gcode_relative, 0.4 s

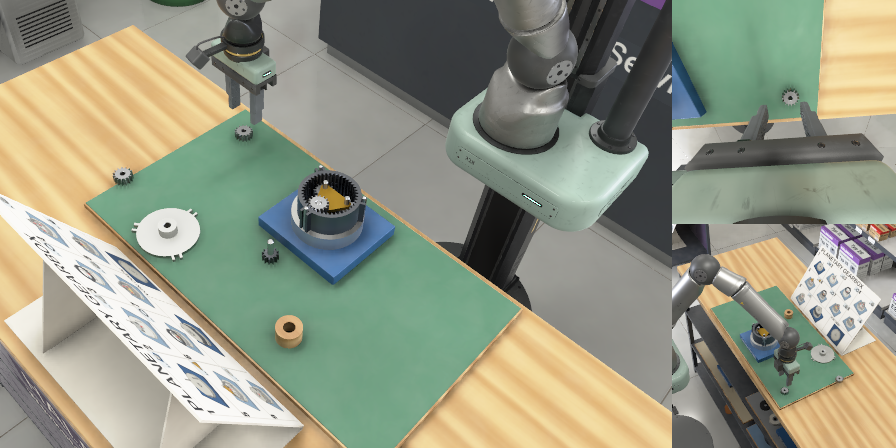R 425 -336 88, 0 1 -100, -1 -100 -1, 46. Camera 1027 360 866, -51 -40 -76, -68 73 8

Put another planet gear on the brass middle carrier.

G91 G1 X-3.7 Y-10.5 Z-24.1 A-0.1 B0.4 C-0.3 S46.1
